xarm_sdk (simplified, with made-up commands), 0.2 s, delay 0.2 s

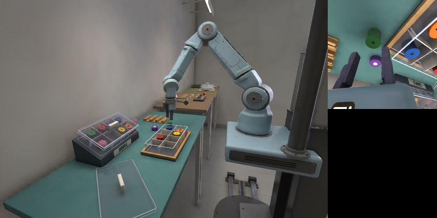R 490 34 77, 0 0 -100, -71 70 0, 44. Camera 193 870 375, 36 -89 -27, -93 -37 -3
arm.set_servo_cartesian([489.8, 33.5, 77.0, 180.0, 0.0, -134.8])
arm.set_gripper_position(518)

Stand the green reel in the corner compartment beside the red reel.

arm.set_servo_cartesian([489.6, 34.1, 70.6, 179.9, 0.0, -134.8])
